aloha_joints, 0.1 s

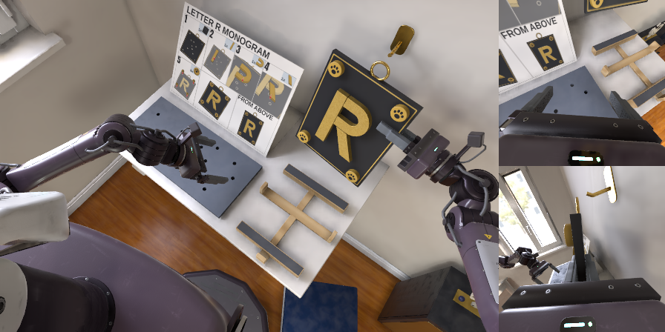R joints 84 68 -115 77 39 57 -66, 599 -270 293, 37 93 1, 90 -35 -27, 12. L joints 12 48 -30 123 -54 -33 -115, 450 90 105, 45 -49 -75, -73 -68 0, 110. Torso joints 743. Base. Camera 125 -172 906, 39 20 -90, 41 -91 -2
[0.211, 0.846, -0.518, 2.149, -0.937, -0.574, -2.011, 1.00, 1.462, 1.179, -2.013, 1.346, 0.675, 0.992, -1.145, 0.11, 0.743, 0.000, 0.000, 0.000]

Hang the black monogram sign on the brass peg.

[0.209, 0.847, -0.517, 2.150, -0.936, -0.575, -2.011, 1.00, 1.453, 1.160, -1.990, 1.312, 0.710, 0.992, -1.173, 0.00, 0.744, 0.000, 0.000, 0.000]
